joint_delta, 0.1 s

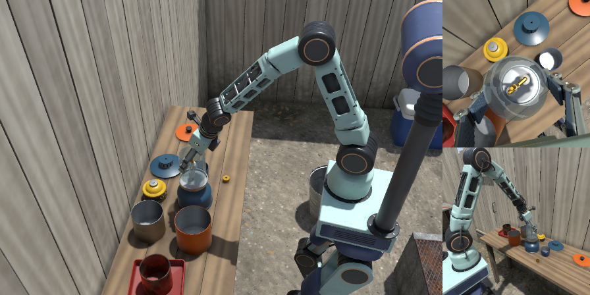R joints 7 22 12 118 -36 22 -130, 557 -1 215, 39 -11 -91, -26 -97 0, 94. Torso joints 418. Base. Camera 147 981 1236, 22 -71 -67, -96 -29 -1

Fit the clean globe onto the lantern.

R477518474508471473533495
